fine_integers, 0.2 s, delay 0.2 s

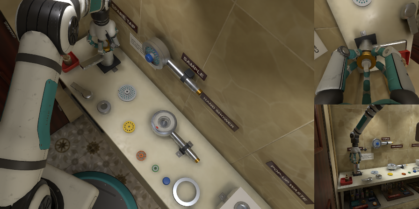R 696 188 135, 0 0 -100, 4 100 0, 49, tips 0 -32 147, 31 -10 147, 19 26 146, -19 27 147, -32 -10 147. Camera 140 -204 1073, 39 8 -92, 41 -91 10
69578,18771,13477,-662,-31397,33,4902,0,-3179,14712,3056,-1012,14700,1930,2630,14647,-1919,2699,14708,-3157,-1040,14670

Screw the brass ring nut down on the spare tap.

69566,18754,13398,-1078,-31378,45,3094,0,-1944,14173,1498,-465,14018,1051,1406,14057,-969,1346,14004,-1647,-529,14076
